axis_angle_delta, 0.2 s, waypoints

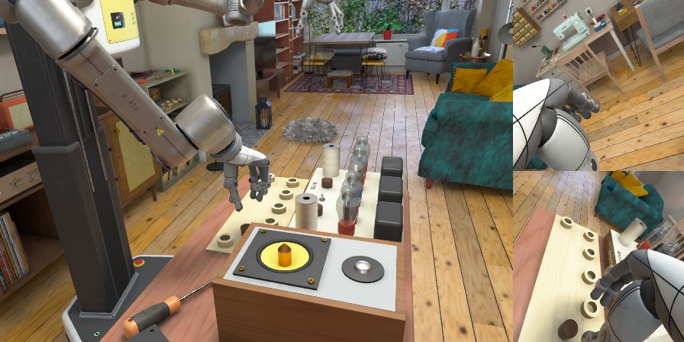R 499 -380 97, 0 0 -100, 59 81 0, 42, tips 14 22 134, 25 79 135, 7 80 136, -11 43 72. L 678 166 397, 0 0 -100, -100 0 0, 104, tips 9 10 133, 25 -112 135, 7 -113 135, -11 -113 131. Camera 607 -1113 488, -11 91 -40, 99 9 -5

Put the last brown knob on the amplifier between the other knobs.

right position: -0.4 -0.1 -1.3; rotation: 0.01 0.01 1.00 9.0; gripper: 4.1; thumb: 0.0 0.0 0.0; index: 0.0 0.0 0.0; middle: 0.0 0.0 0.0; ring: 0.0 0.0 0.0
left position: 0.0 0.0 0.0; rotation: -0.93 -0.36 -0.08 0.1
